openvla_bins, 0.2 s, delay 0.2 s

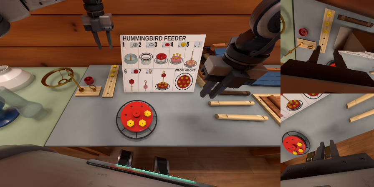R 228 1 315, 0 62 78, 98 14 -11, 19. L -171 -231 459, 0 63 78, 100 -1 1, 43. Base. Head 10 52. Camera 445, 0 -62 -78

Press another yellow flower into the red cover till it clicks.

128 128 128 128 128 128 44 124 142 155 128 128 128 100 128 128 128 128 128
